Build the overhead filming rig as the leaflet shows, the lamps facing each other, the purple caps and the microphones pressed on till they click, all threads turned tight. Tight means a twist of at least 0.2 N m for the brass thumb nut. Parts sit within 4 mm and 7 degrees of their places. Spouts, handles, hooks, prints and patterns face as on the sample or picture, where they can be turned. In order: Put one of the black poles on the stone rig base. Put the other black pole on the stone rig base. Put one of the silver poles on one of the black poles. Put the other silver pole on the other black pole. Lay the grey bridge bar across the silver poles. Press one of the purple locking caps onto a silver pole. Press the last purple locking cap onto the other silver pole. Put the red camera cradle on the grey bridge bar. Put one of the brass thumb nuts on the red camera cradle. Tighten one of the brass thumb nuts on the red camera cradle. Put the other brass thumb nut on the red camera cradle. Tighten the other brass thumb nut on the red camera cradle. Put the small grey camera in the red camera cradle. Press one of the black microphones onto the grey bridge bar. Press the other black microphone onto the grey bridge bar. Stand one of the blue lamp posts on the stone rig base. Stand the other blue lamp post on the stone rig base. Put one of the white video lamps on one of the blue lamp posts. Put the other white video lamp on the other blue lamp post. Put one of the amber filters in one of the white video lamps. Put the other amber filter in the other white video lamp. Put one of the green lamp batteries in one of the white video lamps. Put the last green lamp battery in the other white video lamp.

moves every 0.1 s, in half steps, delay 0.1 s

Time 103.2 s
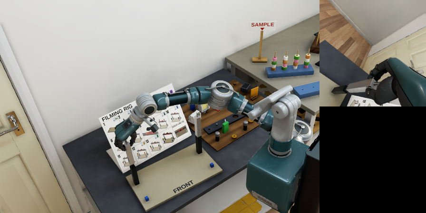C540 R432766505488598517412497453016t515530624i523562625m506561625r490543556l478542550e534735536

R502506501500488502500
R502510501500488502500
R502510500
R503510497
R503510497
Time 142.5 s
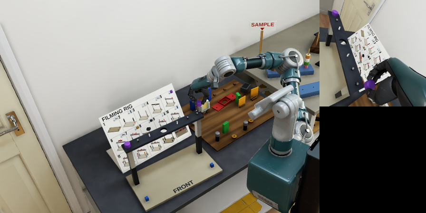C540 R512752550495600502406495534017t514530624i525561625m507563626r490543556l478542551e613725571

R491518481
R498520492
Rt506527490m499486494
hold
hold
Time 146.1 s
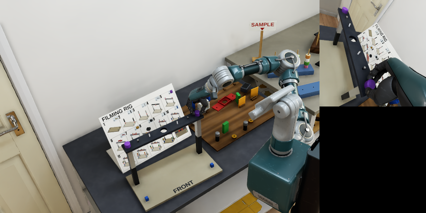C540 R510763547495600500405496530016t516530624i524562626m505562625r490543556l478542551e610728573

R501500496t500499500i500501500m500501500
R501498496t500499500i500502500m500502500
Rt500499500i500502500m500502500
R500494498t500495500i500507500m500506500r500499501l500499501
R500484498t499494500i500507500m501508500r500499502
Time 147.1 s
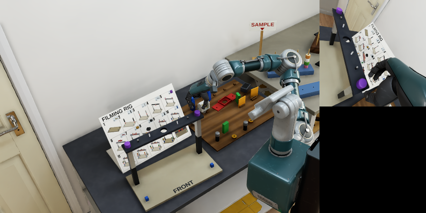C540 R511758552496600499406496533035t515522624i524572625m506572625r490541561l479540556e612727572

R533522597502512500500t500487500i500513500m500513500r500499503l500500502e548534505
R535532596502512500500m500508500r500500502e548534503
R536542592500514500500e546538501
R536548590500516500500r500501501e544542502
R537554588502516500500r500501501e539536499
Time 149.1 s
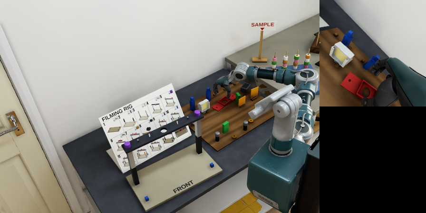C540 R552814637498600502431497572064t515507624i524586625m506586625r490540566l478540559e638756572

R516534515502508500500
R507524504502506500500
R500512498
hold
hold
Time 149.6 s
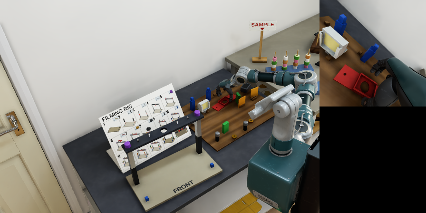C540 R555822641498600502435497576064t515507624i524586625m506586625r490540566l478540559e637758573

hold
R501512496t500501500i500499500m500499500
R499526496t500504500i500497500m500497500
R500532498t500510500i500491500m500492500
R500524498t500513500i500487500m500488500
R501512498t500512500i500488500m500488500
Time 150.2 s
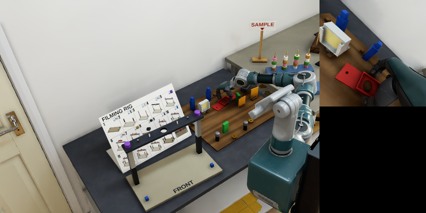C540 R555826641498600502435497576056t515511624i524583625m506583625r490540566l478540559e637759573

Rt500501500i500501500m500501500
Rt501512499i499497500m500498499r500500499l501500499
Rt502523495i499492498m500493497r500500497l501500497
Rt502528493i499487497m500488496
Rt502525494i499486498m500487497r500500497
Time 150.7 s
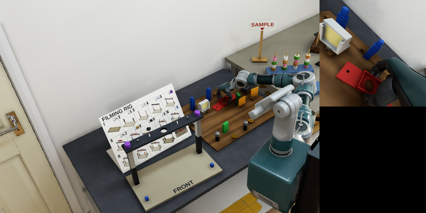C540 R555828641498600502435497576045t515518624i524578625m506578625r490540565l479540558e636760573

Rt502527493i499483497m499484496r500500497l500500498
Rl500500498
Rr500500497l500501498
R499486496m500486496r500501497l500501498
R499464496e503488497
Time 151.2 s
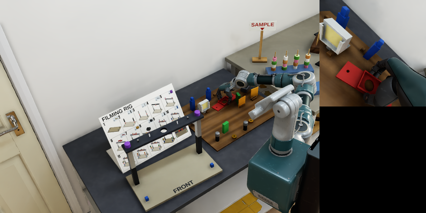C540 R555828641498600502435497576044t515518624i524577625m506577625r490540560l479540555e636760573

R496430493t502529492i498485497r500501498l500501498e507480496
R492404483e513478493
R480394468500502500500e511480493
R468400452r499501499l500501499e501478498
R458412438
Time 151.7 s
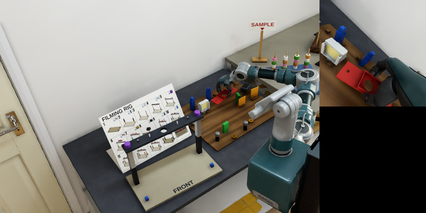C540 R554811638498600502435497576044t515518624i524577625m506577625r490541557l478541552e639755572

R449426426
R446438418500502500500r500501499
R443444415
R442448413500502500500
R440448413e465468508
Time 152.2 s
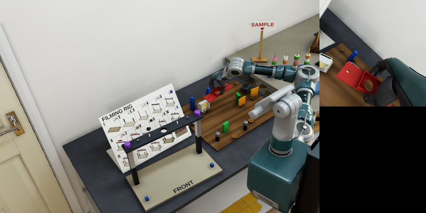C540 R541793620498600502436497577044t515518624i524577625m506577625r490542556l478542551e636751572

R440448413500502500500
R440446413
R440446413500502500500
R440448413498504499500
R440446413e439454502
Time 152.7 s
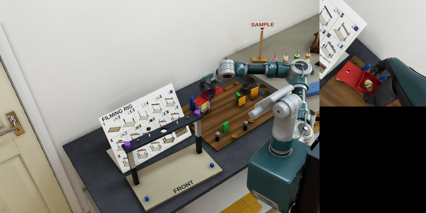C540 R526780599498600503438496578044t515518624i524577625m506577625r490542556l478542551e626742574

R440446413500504500500e434448497
R440446413e433448493
R438448414500504500500e425452489
R438450414e422452484
R436454414500504500500e421454480
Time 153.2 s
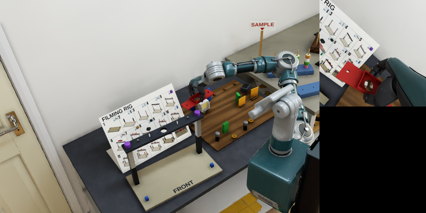C540 R511767578498600502440497580044t515518624i524577625m506577625r490542556l478542551e608730573

R436456412500504500500e418454474
R436460411500504500500e416458469
R434464411500504500500e415460463
R433470409500506500500e411464455
R431478409498506500500e410468451
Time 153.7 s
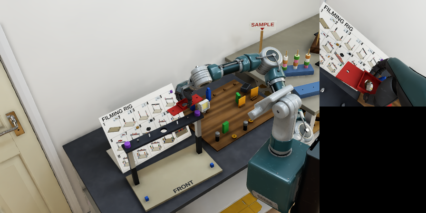C540 R495757556498600502443497582044t515518624i524577625m506577625r490542556l478542551e587718566

R429486408498508500500
R427492410500508502500
R430498412500508500500
R441502424500508500500e424492440
R456506443500510500500e443494450
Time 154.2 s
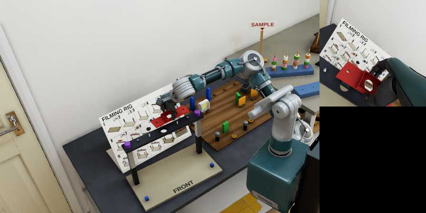C540 R477753534498600501449498586044t515518624i524577625m506577625r490542556l478542551e564712552

R473512465
R490520484500504502500
R499522496
hold
hold
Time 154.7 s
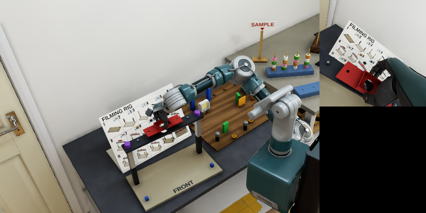C540 R471757526498600501453498588044t515518624i524577625m506577625r490542556l478542551e556712545

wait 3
R501500498
R502500500
hold
R500500498
hold
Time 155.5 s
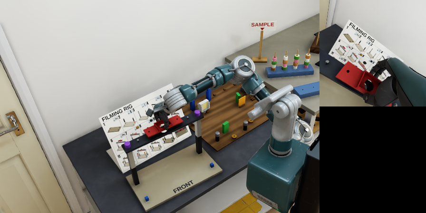C540 R471758526498600501453498588044t515518624i524577625m506577625r490542556l478542551e556712545

hold
hold
R500502498
R500506498500498500500
R500510498
R500510498
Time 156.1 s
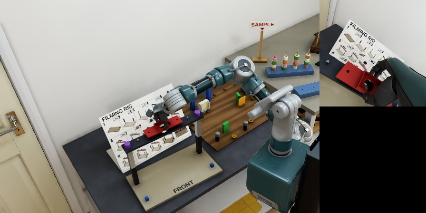C540 R471759526498600501452498588044t515518624i524577625m506577625r490542556l478542551e556713546

R501510498
R501510498
R501510498
R500510498
R499510496
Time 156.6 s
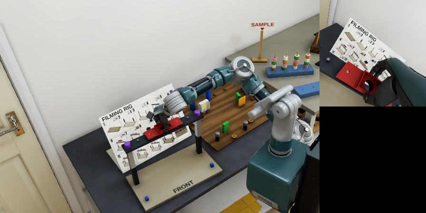C540 R471761526498600501452498588044t515518624i523577625m506577625r490542556l478542551e555714546

R501510496
R501508496
R501508498
hold
R500500498
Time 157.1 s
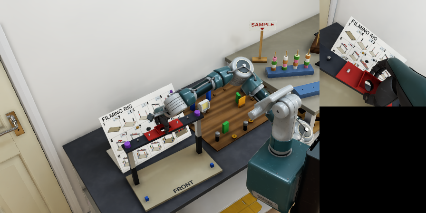C540 R471763526498600501452498588044t515518624i524577625m506577625r490542556l478542551e555715547

hold
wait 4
R501498498t501526494i499486498m499488498
Rt500512498i500494499m500494499
R501496498t500499500i500501500m501500500
Rm500501500
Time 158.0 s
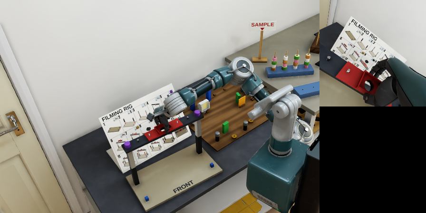C540 R471763526498600501452498588045t515517624i524577625m506577625r490542556l478542551e555715547

R499496496t500499500i500502500m500502500
R500494498t500499500i500502500m500502500
R501486498500498500500t500497500i500504500m500504500
R501478498500496500500t500494500i500505500m500505500r500500503l500498503
R506474501500488500500t500496500i500503500m500503500r500499504l500499503
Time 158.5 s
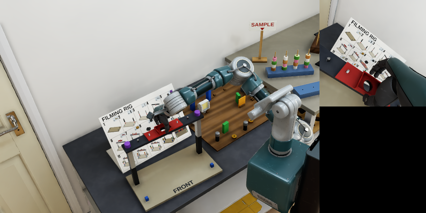C540 R471761526498600501452498587053t515514624i524581625m506581625r490542556l478542551e555714547

R514476507500478500500t500504500i500496500m500496500r500498509l501497508
R531470517500468500500
R550462527500462500500i500495500m500495500r500499505
R566460536500460500500t500504500i500495500m500495500
R578464543500460498500i500498500m500498500e598512559
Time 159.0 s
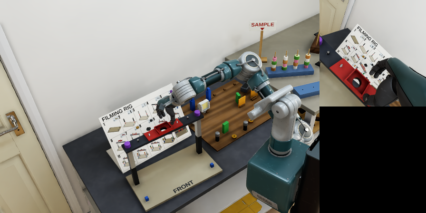C540 R478753531498600501432498574047t515516624i524578625m506578625r490540566l479539560e565714554

R589474547500460498500t501512498i499494499m500494498r500500498l500501498e608520558
R596482547500460498500t499500500i500499500m500499500r500500501l500501500e616532557
R601492546500460500500t500509498i500494499m500494499r500500499l500500499e620546554
R602500548500460500500t499496501i500501501m500501501r500500501l500500501e620556545
R604508547500462498500e619562535
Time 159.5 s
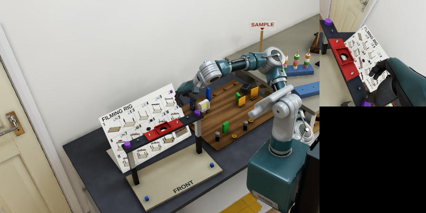C540 R501748543498600501411497546033t515524623i524572625m506572625r490540565l478539559e592720568

R601518546500462498500t500495501r500500501e615566524
R594532541501460498500e610568515
R587546537502460500500
R578562533500460498500
R573572530500458498500
